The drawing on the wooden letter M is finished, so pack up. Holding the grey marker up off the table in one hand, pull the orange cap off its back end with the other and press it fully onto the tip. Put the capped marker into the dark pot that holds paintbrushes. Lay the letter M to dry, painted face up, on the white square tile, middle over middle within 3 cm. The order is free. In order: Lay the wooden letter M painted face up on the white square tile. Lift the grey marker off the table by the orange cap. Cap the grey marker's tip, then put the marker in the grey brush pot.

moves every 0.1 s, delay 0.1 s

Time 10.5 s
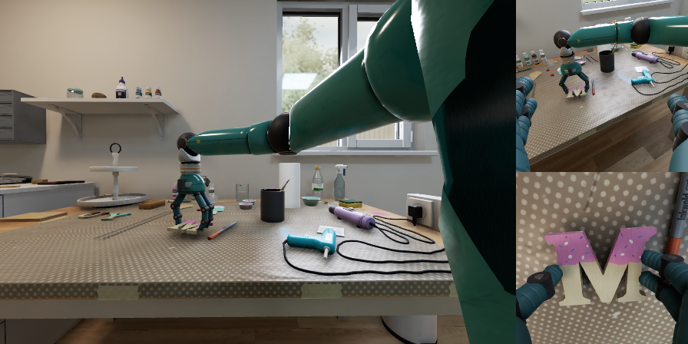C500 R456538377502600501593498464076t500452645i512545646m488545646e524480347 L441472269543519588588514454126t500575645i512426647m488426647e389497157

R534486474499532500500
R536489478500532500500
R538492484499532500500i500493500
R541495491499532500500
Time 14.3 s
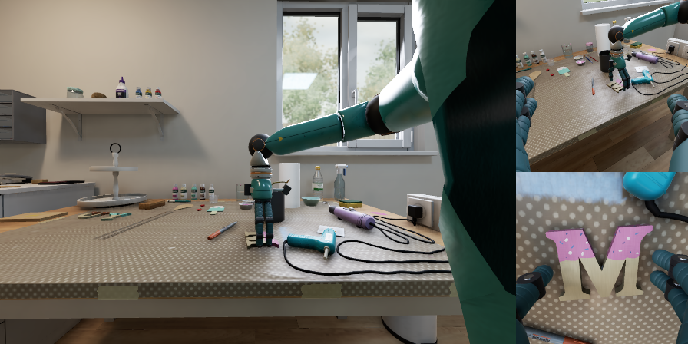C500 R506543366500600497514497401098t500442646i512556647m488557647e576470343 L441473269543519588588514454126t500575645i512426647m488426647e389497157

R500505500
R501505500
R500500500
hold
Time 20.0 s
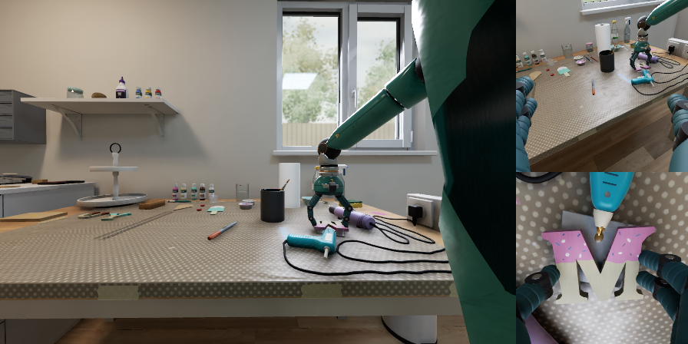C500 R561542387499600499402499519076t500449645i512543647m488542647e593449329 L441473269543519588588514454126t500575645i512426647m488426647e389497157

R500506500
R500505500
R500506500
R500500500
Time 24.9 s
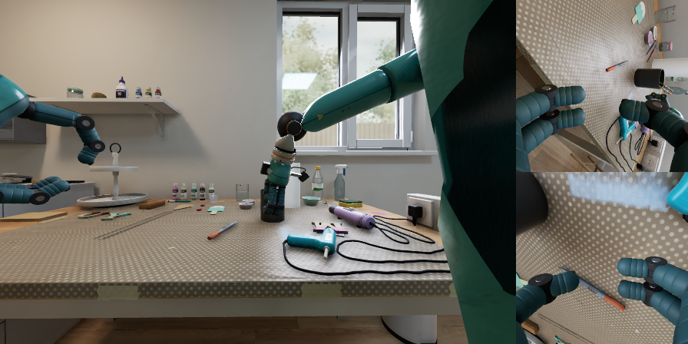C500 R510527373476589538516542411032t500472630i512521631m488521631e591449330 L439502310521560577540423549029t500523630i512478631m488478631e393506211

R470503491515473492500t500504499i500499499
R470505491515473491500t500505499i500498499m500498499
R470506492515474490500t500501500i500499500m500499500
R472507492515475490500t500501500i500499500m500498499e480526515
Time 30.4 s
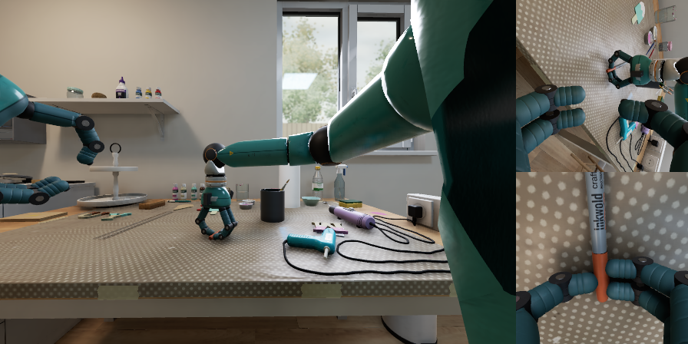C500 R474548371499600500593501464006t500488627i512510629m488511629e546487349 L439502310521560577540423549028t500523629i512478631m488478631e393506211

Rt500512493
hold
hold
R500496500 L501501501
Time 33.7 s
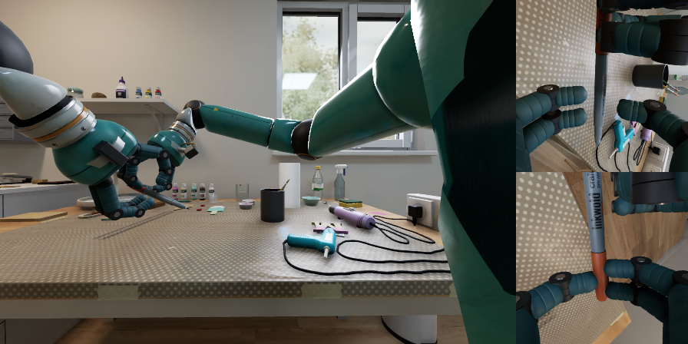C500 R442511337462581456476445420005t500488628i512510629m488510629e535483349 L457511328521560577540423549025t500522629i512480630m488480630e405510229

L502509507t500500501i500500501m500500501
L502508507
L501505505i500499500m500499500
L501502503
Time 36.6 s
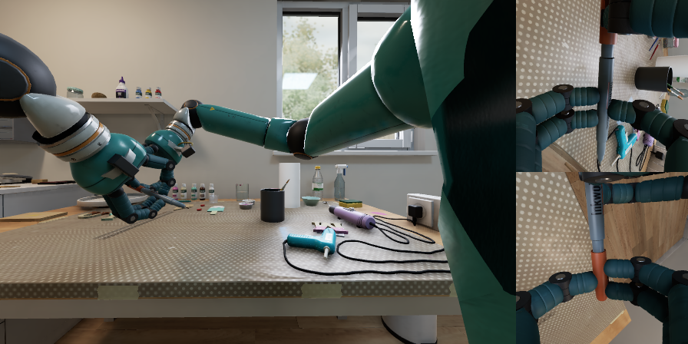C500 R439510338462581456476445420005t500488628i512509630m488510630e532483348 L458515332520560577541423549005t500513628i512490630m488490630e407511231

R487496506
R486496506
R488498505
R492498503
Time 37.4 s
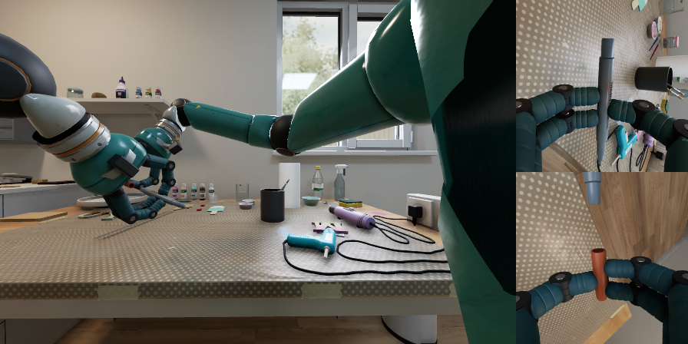C500 R431508342462581456476446420005t500488628i512509630m488510630e523481346 L458515332520560577541423549005t500513628i512490630m488490630e407511231

L500500500506517522500
L500500500509525532500
L500500500510529538500
L499500500511532542500
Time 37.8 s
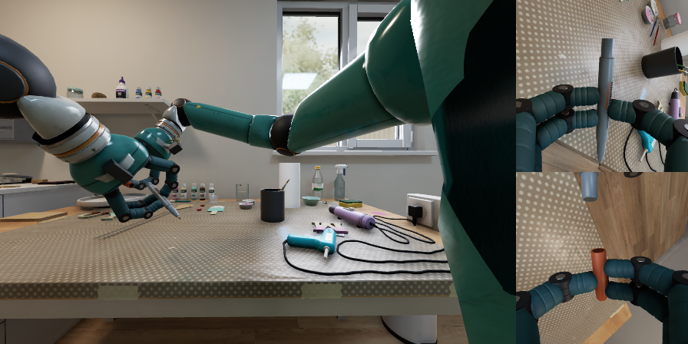C500 R431508342462581456476446420005t500488628i512509630m488510630e523481346 L458515332520560578570436531005t500513628i512490630m488490630e404506230

L500500500510533542500
L500500499510533542500
L500500500511533542500
L500500500511533542500
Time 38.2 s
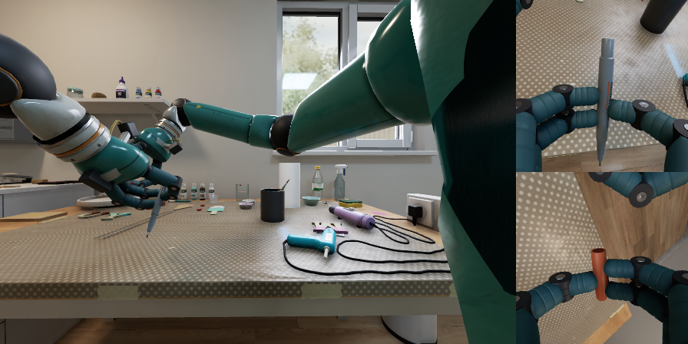C500 R431508342462581456476446420005t500488628i512509630m488510630e523481346 L458515332519560578598492482005t500513628i512490630m488490630e398492230

L500500500511533542500
L500500499511533542500
L500500499511533542500e500464502
L500500500511532542500
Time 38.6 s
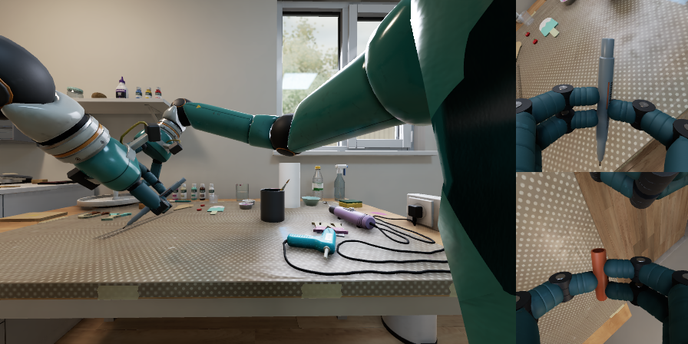C500 R431508342462581456476446420005t500488628i512509630m488510630e523481346 L458515332520560578563553443005t500513628i512490630m488490630e396478230

L500500500510531541500
L500500500509529537500
L500500500508525531500
Rt500512493i500488492 L500500500506519524500
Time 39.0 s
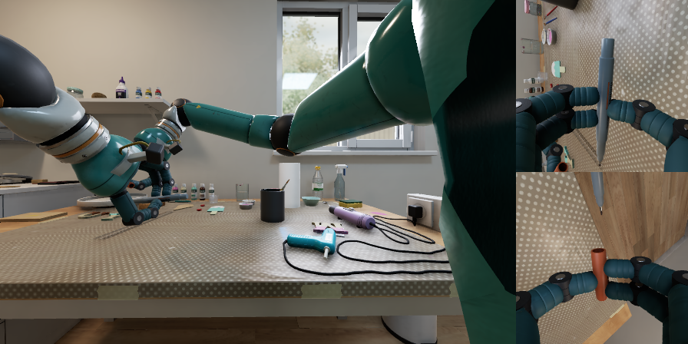C500 R431508342462581456476446420005t500488628i512509630m488510630e523481346 L458515332520560578493580440005t500513628i512490630m488490630e398464232

L500500500504513517500
L500500500502507509500
hold
hold
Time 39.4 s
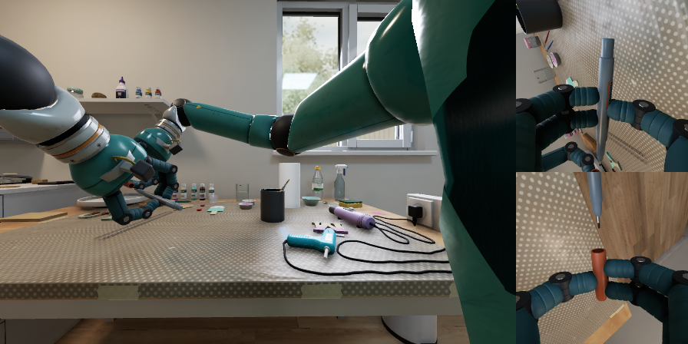C500 R431508342462581456476446420005t500488628i512509630m488510630e523481346 L458515332520560578459577451005t500513628i512490630m488490630e399458232

R502501498
R505503495
R510504493
R513504493
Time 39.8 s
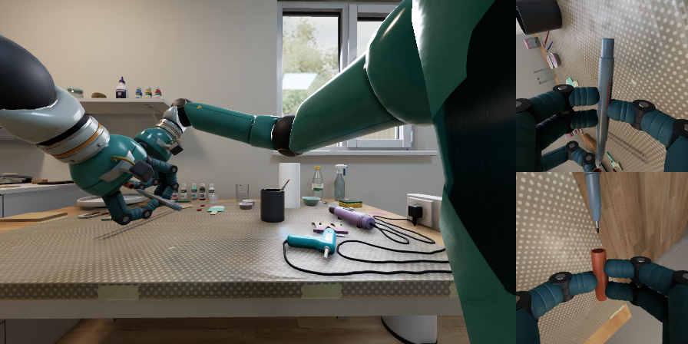C500 R432509341462581456476446420005t500488628i512509630m488510630e524481347 L457515332520560577459577451005t500513628i512490630m488490630e399458232

R513504494
R511503495
R507501497
R502500499499500500500
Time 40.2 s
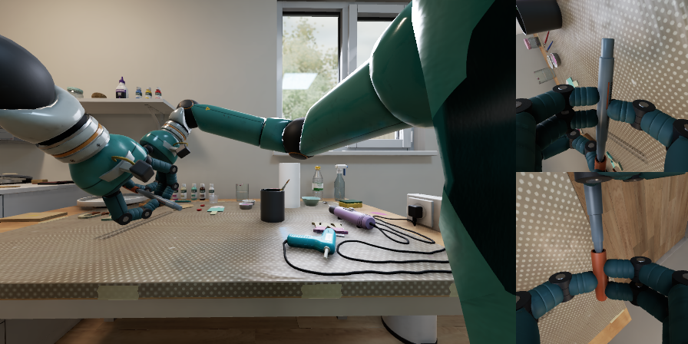C500 R437511338462581457476446419005t500488628i512509630m488510630e531483348 L457515332520560577459577451005t500513628i512490630m488490630e399458232

hold
hold
R501501500
hold
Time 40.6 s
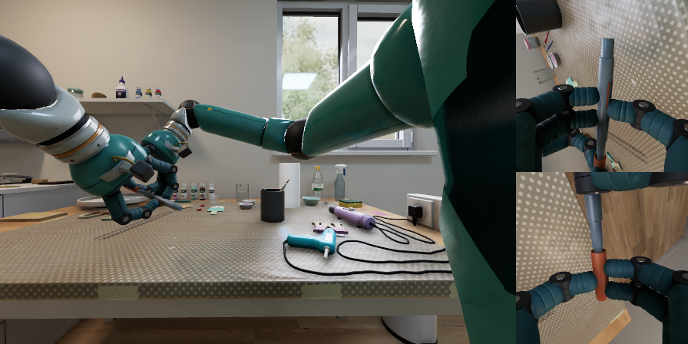C500 R438511338461581456476445420005t500488628i512509630m488510630e531483348 L457515332520560577459577451005t500513628i512490630m488490630e399458232

R501501500
R501500499
R501500499
R501500499
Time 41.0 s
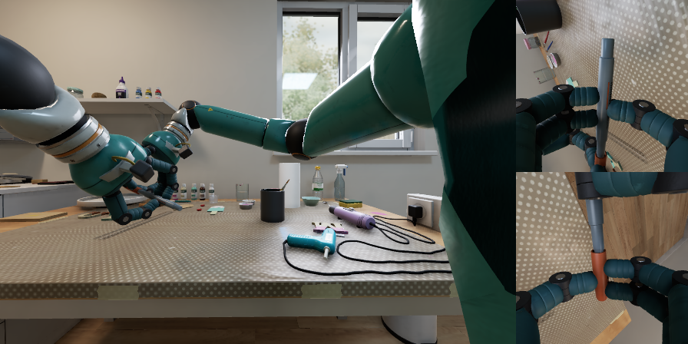C500 R439511338462581456476445420005t500488628i512509630m488510630e532483348 L457515332520560577459577451005t500513628i512490630m488490630e399458232

R502500500 Lt500487493i500512493m500512493
R502500500
hold
R501501499
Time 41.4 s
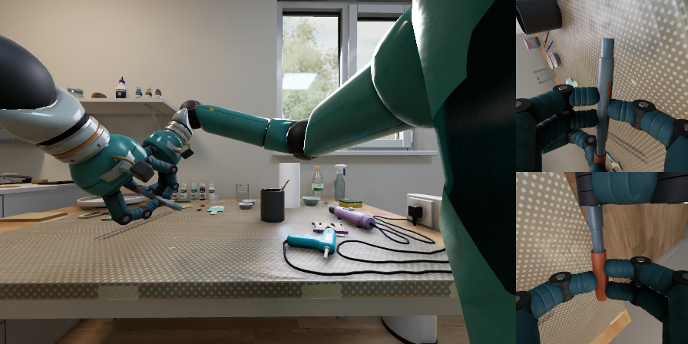C500 R439511337461581456476445420005t500488628i512509630m488510630e533483348 L457515332520560577459577451005t500513629i512491630m488491630e399458232

R502501499
R503500499
hold
hold
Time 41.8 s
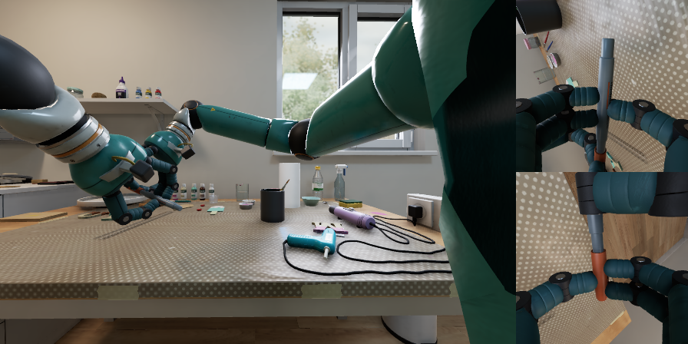C500 R440511337461581456476445420005t500488628i512509630m488510630e534483348 L457515332520560577459577451005t500513629i512491630m488491630e399458232

hold
R504502498
R508502496
R509502496
R508502497
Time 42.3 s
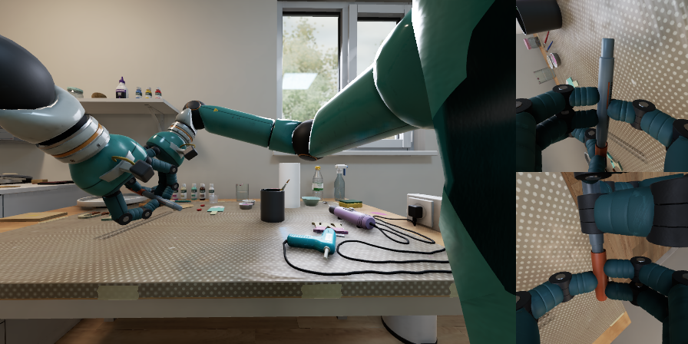C500 R442512336461581456476445420005t500488628i512509630m488510630e536483349 L458515332520560577459577451005t500513629i512491630m488491630e399458232

R507502497
R507502497
R507502497
R507502497
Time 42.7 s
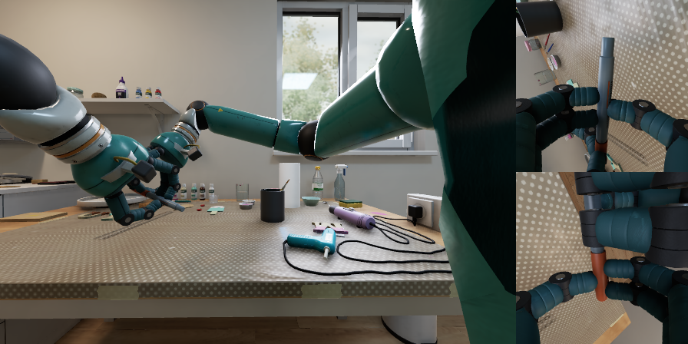C500 R445512335461581456476445420005t500488628i512509630m488510630e539484349 L459515331521560577459577451005t500513629i512491630m488491630e400458233

R506503497
hold
Rt500512494i500487491
hold
hold
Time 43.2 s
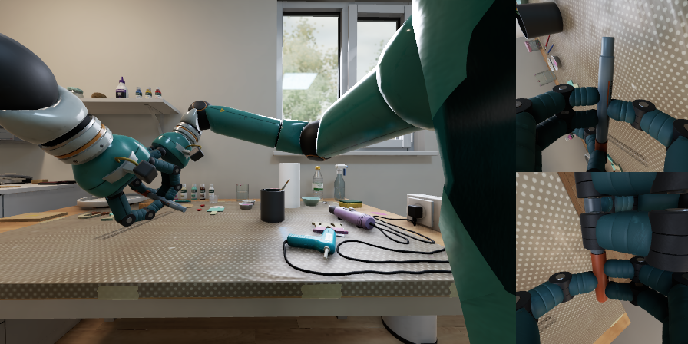C500 R445512335461581456476445420005t500488628i512509630m488510630e540484349 L459515331521560577459577451005t500513629i512491630m488491630e400458233

R505502497t500514491i500485489m500487492 Lt500484490i500515491m500515491
R506503496t500515491 Lt500483489i500516490
R507503496t500517490i500483488m500485491 Lt500482488m500516490
R507503496 Li500516490
Rm500484491
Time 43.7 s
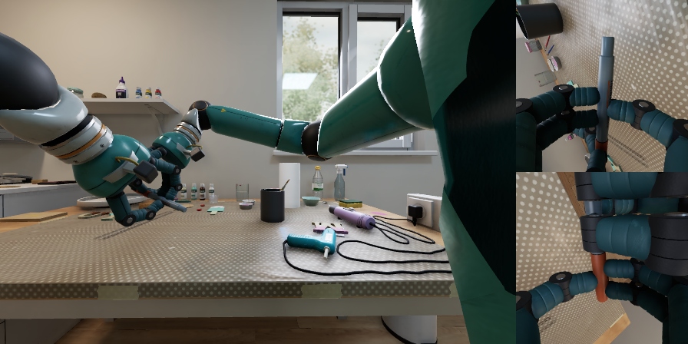C500 R446512334461581456476445420005t500488629i512509630m488510630e541484349 L460515331521560577459577451005t500513628i512491630m488491630e400458233

Rt500518487i500484491m500484490
hold
hold
R501502500
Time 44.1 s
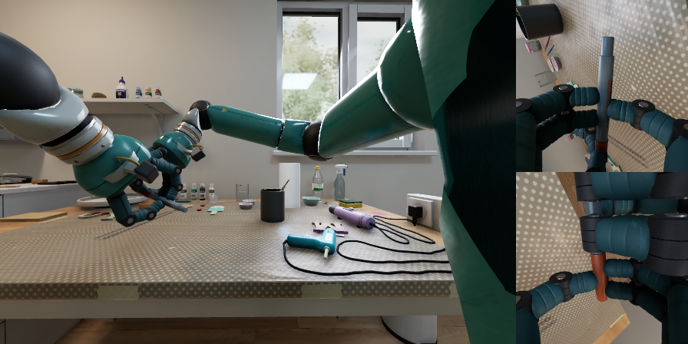C500 R446512334460581456477445420005t500488629i512509630m488509631e541484349 L460515331521560577459577451005t500513628i512491630m488491630e400458233

R496501501
R493500502
R493500503
R494499502
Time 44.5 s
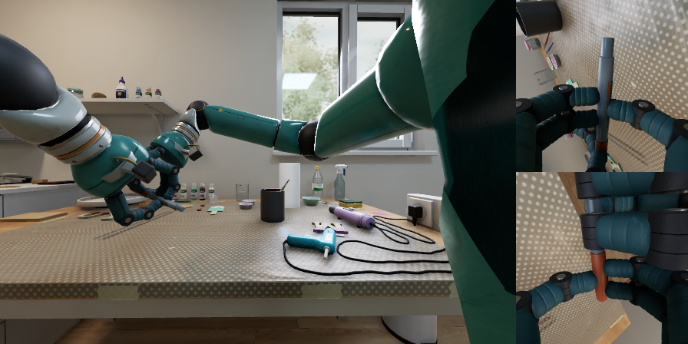C500 R444512335462581456476445420005t500488629i512509630m488509630e539484349 L458515331520560578459577451005t500513628i512491630m488491630e399458232

R496499501
R498500501
hold
hold
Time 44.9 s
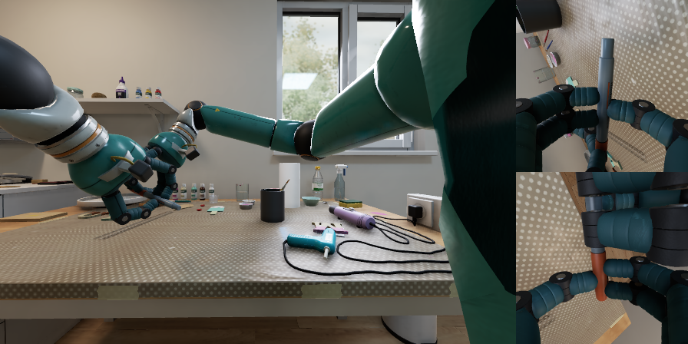C500 R443512336462581456476445420005t500488629i512509631m488509630e537484349 L457515332520560578460577451005t500513628i512491630m488491630e399458232

Lt500486491i500512494m500512494
Lt500495497i500505498m500504498
Lt500501500i500499500m500499500
Lt500502500i500498500m500498500
Lt500503499i500497499m500497499
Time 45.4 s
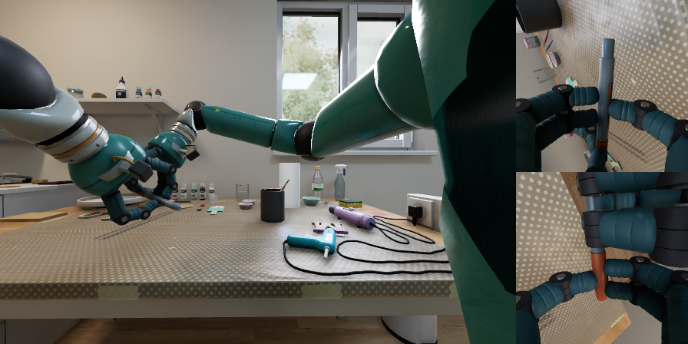C500 R443512336462581456476445420005t500488629i512509630m488509630e537484349 L457515332520560578459577451008t500515629i512490630m488489630e399458232

Lt500504499i500496499m500496499
Lt500506501i500493500m500493500
hold
Lt500501501
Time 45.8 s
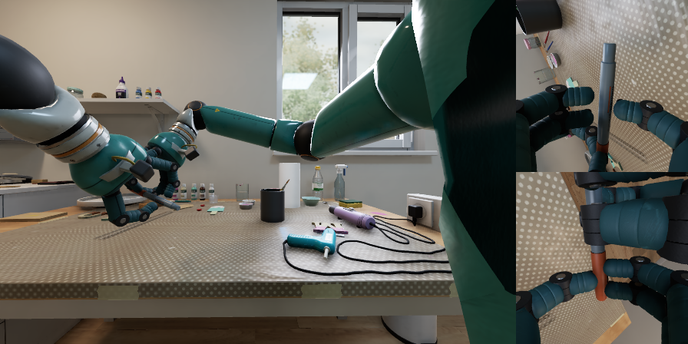C500 R443512336461581456476445420005t500488629i512509631m488509630e537484349 L458515332520560577459577451019t500520629i512484630m488484630e399458232

hold
L500500499t500502500i500496501m500496501
R500499501 L499496495t500506500i500493500m500493500
R501497502501501500500 L496492490i500494500m500494500
R505492507503503500500 L492487482
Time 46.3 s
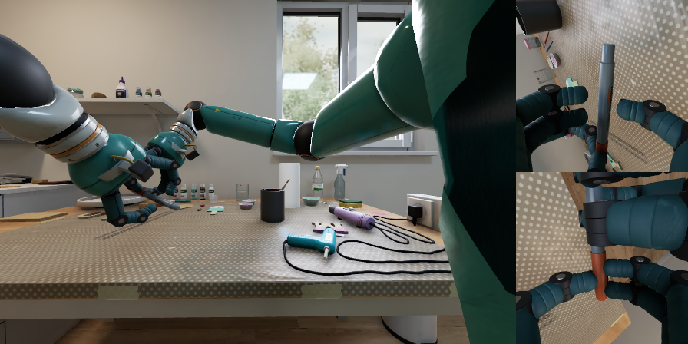C500 R443512336461581456476445420005t500488629i512509631m488509630e537484349 L457514331520560577459577451027t500523629i512479631m488479631e399457232

R509485514505505500500 L487483474e488481473
R513477522507507500500 L481481469
R517473527509509499500 L478482470
R521472533511510499500 L480486475
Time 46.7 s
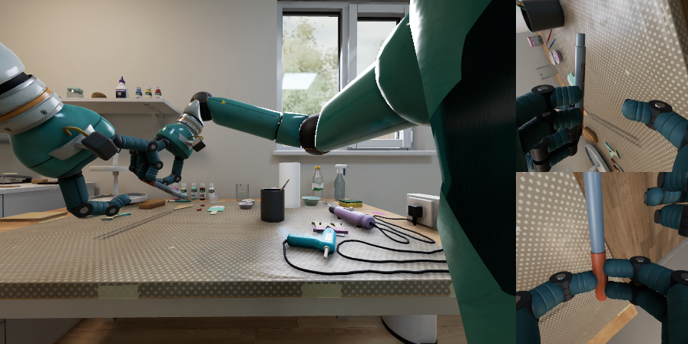C500 R446506342459584464470451418005t500488629i512509631m488509630e541479349 L452507320520560578459577451034t500526629i512475630m488475630e394451221

R522476536511511500500 L485492483
R524482541511511500500 L491495491
R525487543511511501500
R526491543512511501500 L499500500
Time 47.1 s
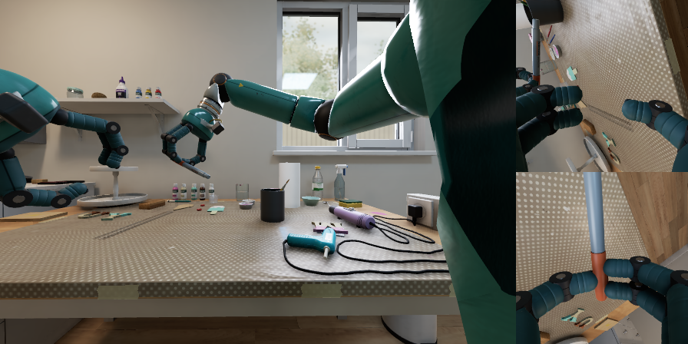C500 R456495358455588486457464417005t500488629i512509631m488509630e550471349 L445502312520560578459577451034t500526630i512475630m488475630e391446210

R527494544512512501500
R527495545511512501500
R527496545511511502500 L500500500
R527495545512511502500
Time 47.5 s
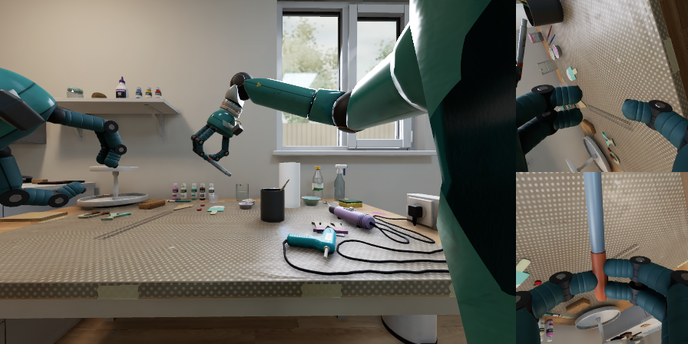C500 R467492378453588509443477421005t500488629i512509631m488509630e561467348 L445502312520560578459577451034t500526630i512475630m488475630e391446209

R526496544511511502500
R526495545511511503500
R526496545512511504500
R527496544512511504500
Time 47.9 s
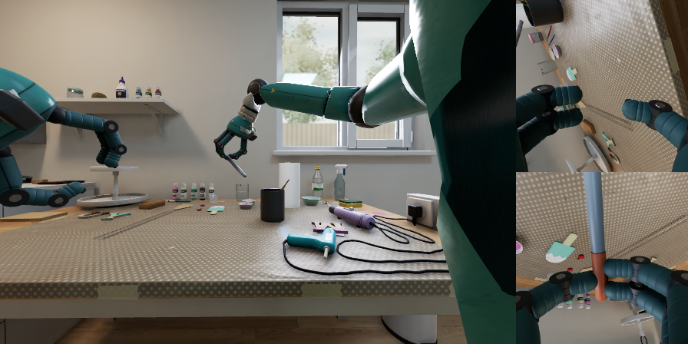C500 R479490399453583531431488429005t500488629i512509631m488509630e569465345 L445502312520560578459577451034t500526630i512475630m488475630e391446209

R527496544511511504500
R526495545511511504500e510495495
R526496545512511504500
R526495544512511504500
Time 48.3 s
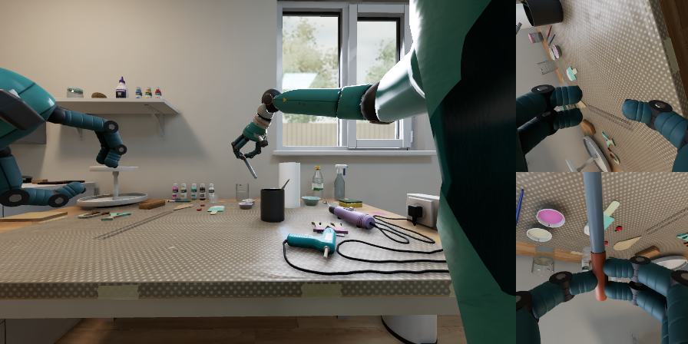C500 R491488419455573552421495439005t500488629i512509631m488509630e574463343 L445502312520560578459577451034t500526630i512475630m488475630e391446209

R526496543511511503500
R522496539510510503500
R518497534509508503500
R514498525507506502500
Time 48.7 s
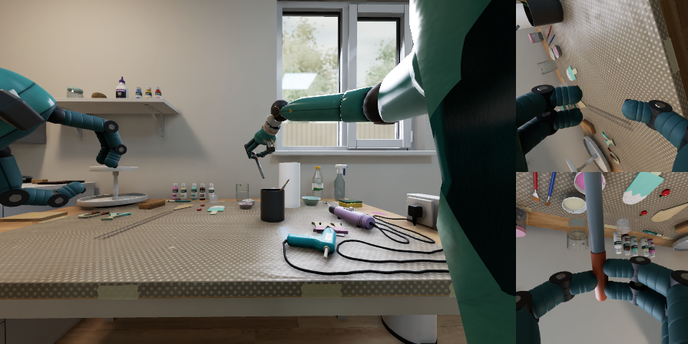C500 R502486438461560570412499452005t500488629i512509631m488509630e575464343 L445502312520560578459577451034t500526630i512475630m488475630e391446209

R509499515504504501500
R505500507502502501500
R501500502
hold
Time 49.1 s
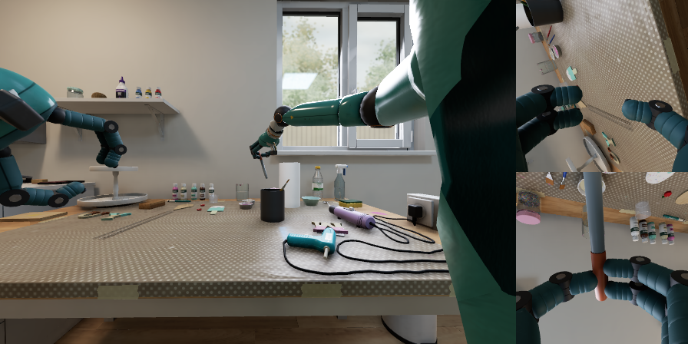C500 R507485446464554576409500458005t500488629i512509631m488509630e574466344 L445502312520560578459577451034t500526630i512475630m488475630e391446209

hold
R501503498i500485490m500486491
R502508495t500514490i500488493m500488494
R504514492t500511492i500490494m500491495
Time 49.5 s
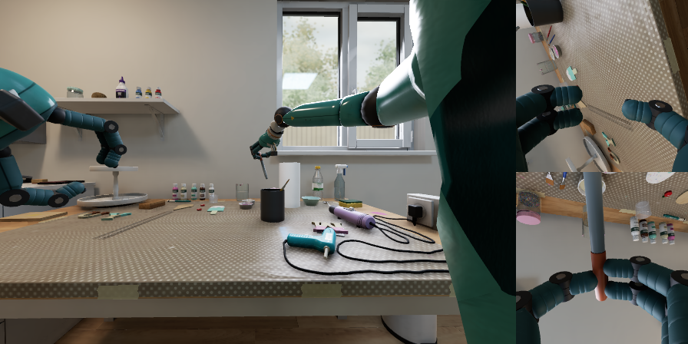C500 R507486445464554576409500458005t500488629i512509631m488509630e574466344 L445502312520560578459577451034t500526630i512475630m488475630e391446209

R505520489t500510494i500492495m500493496
R507526485t500506496i500494497m500495498
R508531482499500500500t500504498i500496498m500497499
R509532481t500505497i500495497
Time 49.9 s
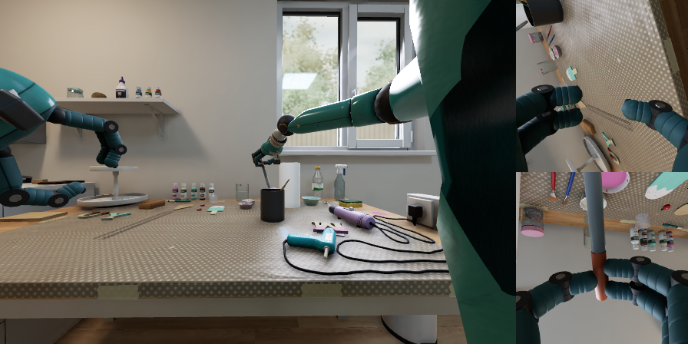C500 R510495440465554576409500458005t500487629i512509631m488510631e580464341 L445502312520560578459577451034t500526630i512475630m488475630e391446209

R508531482t500505497i500496497
R507529483
R507524485499500500500t500503498
R506520488
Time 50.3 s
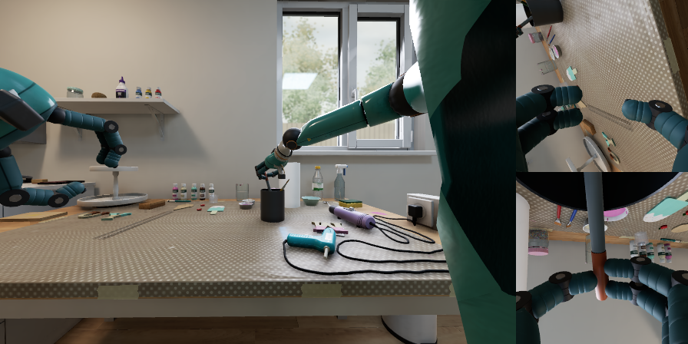C500 R513508432465554576409500458006t500487629i512510631m488510631e586461337 L445502312520560578459577451034t500526630i512475630m488475630e391446209

R504515491
R502510494
R502506497
R501503498
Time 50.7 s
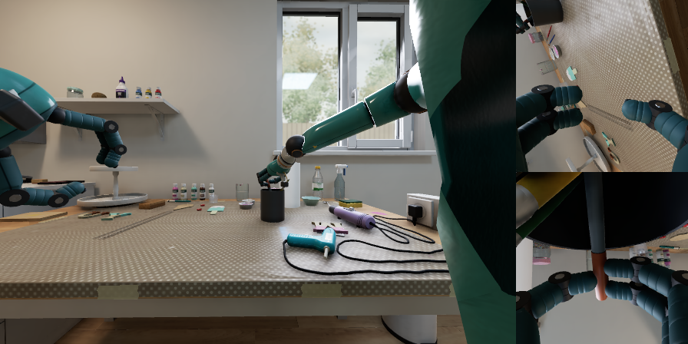C500 R514514429465554576409500458006t500487629i512510631m488510631e587460336 L445502312520560578459577451034t500526630i512475630m488475630e391446209

hold
hold
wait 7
Rt500502499i500498499m500499499
Rt500501500i500499500m500499500
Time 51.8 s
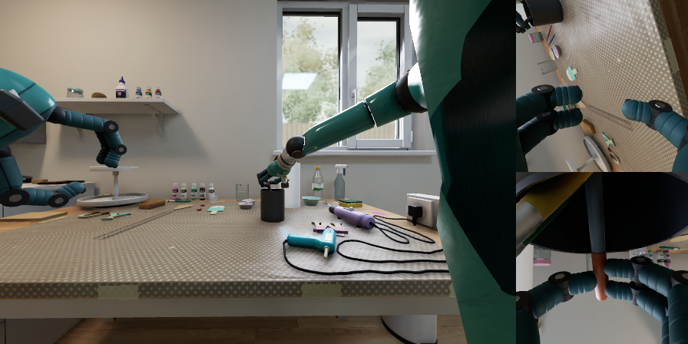C500 R515514429465554576409500458006t500487629i512510631m488510631e588460336 L445502312520560578459577451034t500526630i512475630m488475630e391446209

Rt500499500i500501500m500501500
Rt500497500i500503500m500503500
Rt500496500i500504500m500504500
Rt500493500i500509500m500509500
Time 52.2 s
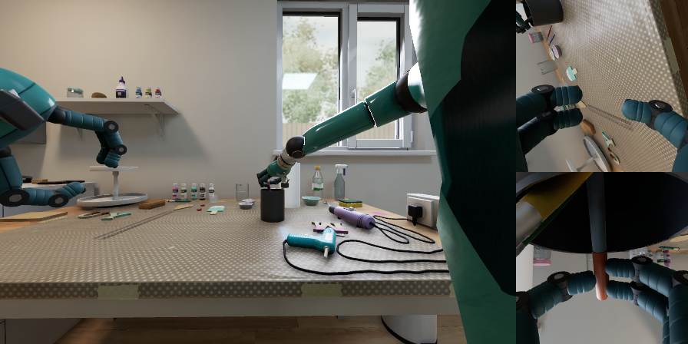C500 R515514429465554576409500458009t500486629i512511631m488511631e588460336 L445502312520560578459577451034t500526630i512475630m488475630e391446209

Rt500496500i500509499m500509499
Ri500508499m500508499
hold
hold
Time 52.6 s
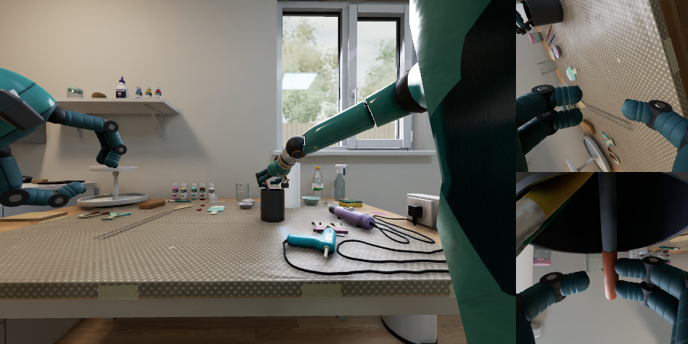C500 R515514429465554576409500458023t500480629i512520630m488520630e588460336 L445502312520560578459577451034t500526630i512475630m488475630e391446209

R500497502t500494501i500507500m500507500
R498493505i500504500m500504500
R497486506t500495500i500502500m500502500
R498477504i500499500m500499500
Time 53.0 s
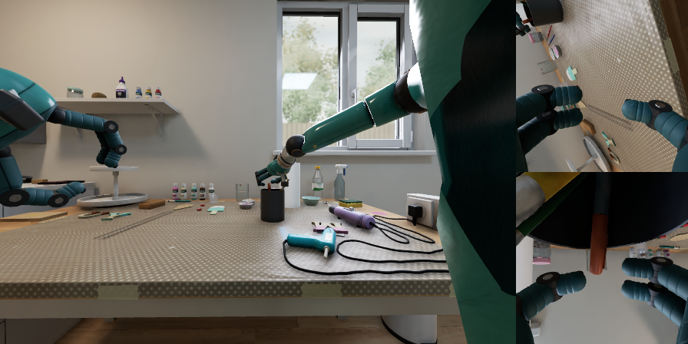C500 R514513430465554576409500458033t500476630i512526630m488526630e587460336 L445502312520560578459577451034t500526630i512475630m488475630e391446209

R501468499
R504462491
R507460483
R511460475
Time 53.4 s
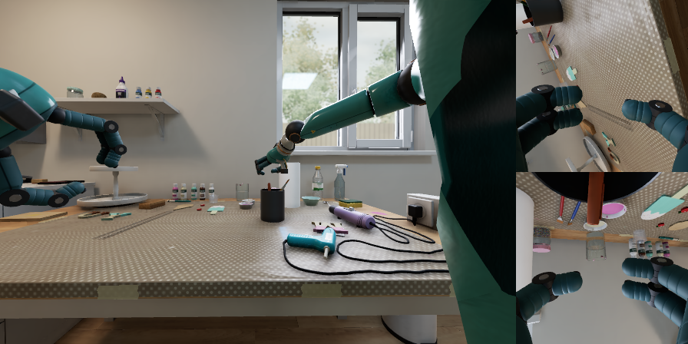C500 R515500429465555576409500458034t500474629i512525630m488525630e589454334 L445502312520560578459577451034t500526630i512475630m488475630e391446209

R513462472e515467472
R512468474
R510474479500500500500
R507482486
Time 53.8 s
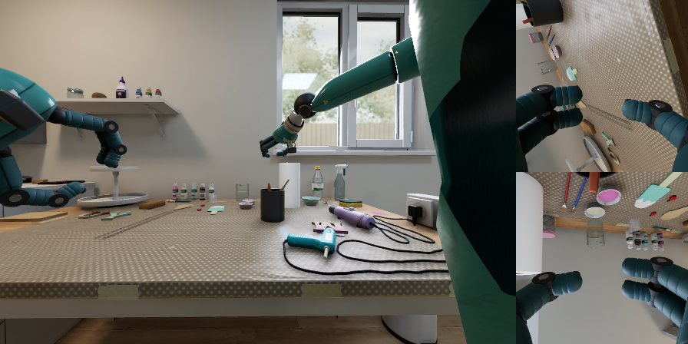C500 R520483418465554576409500458034t500474629i512525630m488525630e594441323 L445502312520560578459577451034t500526630i512475630m488475630e391446210

R503490492
R501496497
hold
hold
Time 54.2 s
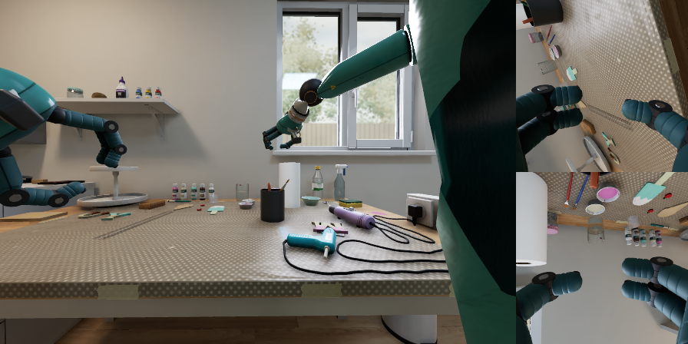C500 R522478413465554576409500458034t500474629i512525630m488525630e596436318 L445502312520560578459577451034t500526630i512475630m488475630e391446209

hold
hold
hold
hold
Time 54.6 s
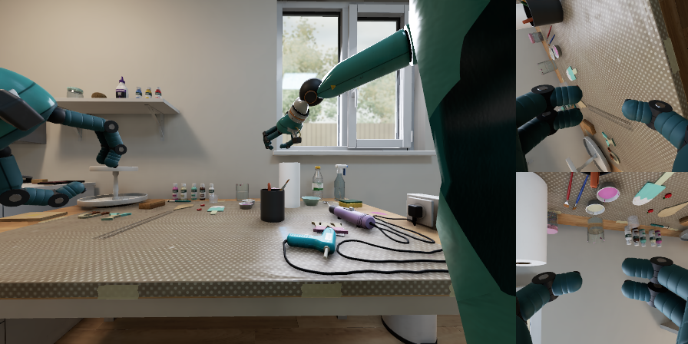C500 R522478413465554576409500458034t500474629i512525630m488525630e596436318 L445502312520560578459577451034t500526630i512475630m488475630e391446209

hold
hold
hold
hold
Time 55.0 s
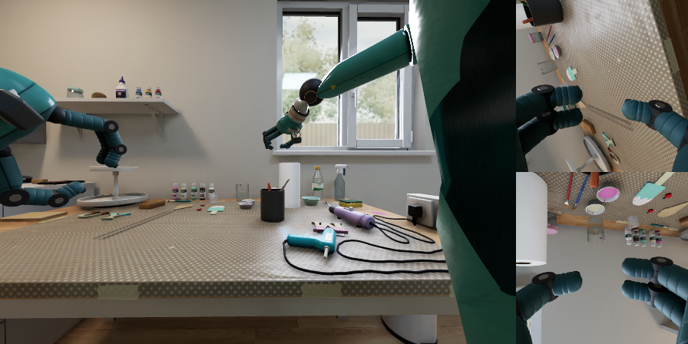C500 R522478413465554576409500458034t500474629i512525630m488525630e596436318 L445502312520560578459577451034t500526630i512475630m488475630e391446209

done
